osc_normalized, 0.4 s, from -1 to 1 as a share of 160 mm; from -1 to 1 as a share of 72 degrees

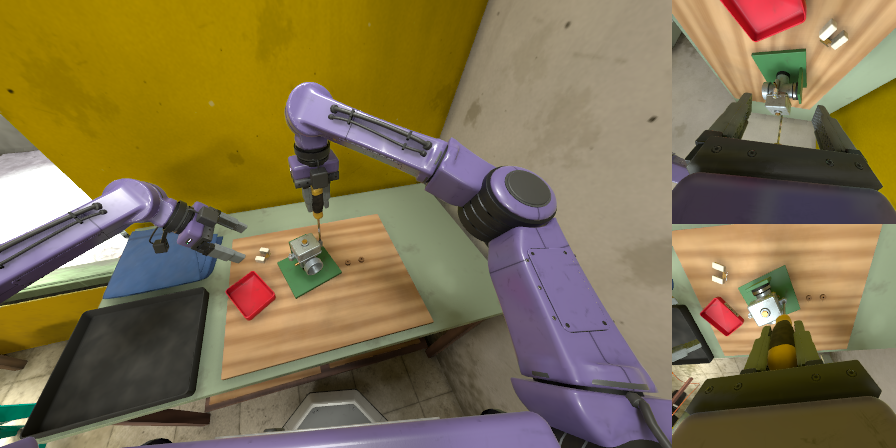R 531 14 276, 0 0 -100, 28 -96 0, 30. L 487 212 198, 9 -64 -76, 99 15 0, 85. Base. Camera 129 -5 639, 67 -4 -74, -7 -100 0

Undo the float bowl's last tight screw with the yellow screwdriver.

[0.009, -0.004, 0.000, 0.002, -0.003, 0.697, 1.00, 0.000, 0.000, 0.000, 0.000, 0.000, 0.000, -0.82, 0.000, 0.000, 0.000]
